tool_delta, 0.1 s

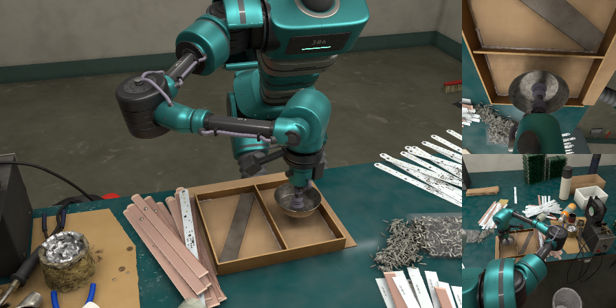R 118 529 628, 0 100 0, -52 0 86, 0. Camera 566, 0 56 83, 100 0 0

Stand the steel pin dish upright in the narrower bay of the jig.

R500500511500500500500
